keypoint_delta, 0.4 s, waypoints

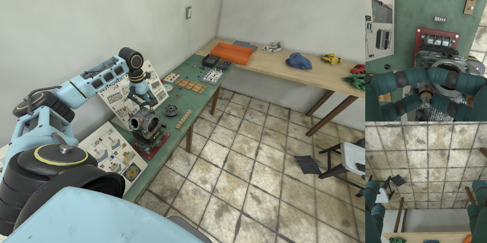R 481 328 57, 17 94 29, -85 0 52, 112, tips 19 -66 131, 19 66 131, -19 66 131, -19 -66 131. L -192 443 503, -1 100 0, 92 1 -39, 0, tips 19 7 108, 19 -7 108, -19 -13 109, -19 13 109. Base. Head 31 49. Camera 1466, 0 75 66, 100 0 0

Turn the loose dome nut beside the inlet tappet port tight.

R500500500t500500500i500500500m500500500r500500500 L505501496498500497505500508t500484485i500522476m500524474r500476475 B500500500
